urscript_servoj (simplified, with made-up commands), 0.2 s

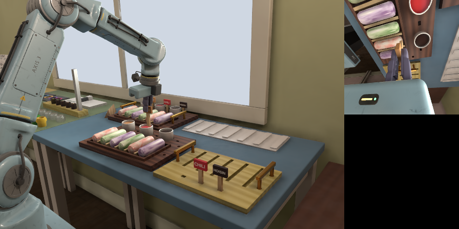R joints -22 30 -25 94 5 73 55, 577 74 153, -1 18 -98, 100 2 0, 7. Torso joints 486. Base. Camera -89 -628 415, 72 63 -29, 65 -76 -5
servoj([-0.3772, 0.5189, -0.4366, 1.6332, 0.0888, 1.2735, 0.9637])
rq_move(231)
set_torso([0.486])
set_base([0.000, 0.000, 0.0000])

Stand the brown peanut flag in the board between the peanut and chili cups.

servoj([-0.4313, 0.5868, -0.4198, 1.5196, 0.0862, 1.3125, 1.0356])
rq_move(255)
